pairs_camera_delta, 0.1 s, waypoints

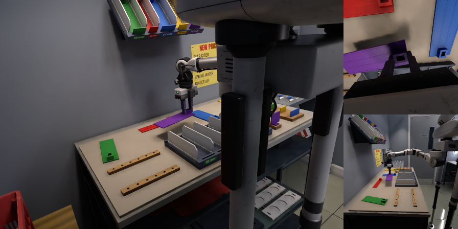R 78 -19 1115, 9 93 36, 76 -30 58, 34. Base. Camera 484, -9 -93 -36

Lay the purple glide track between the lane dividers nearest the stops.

position x=+50 y=-32 z=-17 rotation rx=-2.1 ry=-21.4 rz=-8.1 grip=-34 | base forward=+0 left=+0 turn_left=+0.0
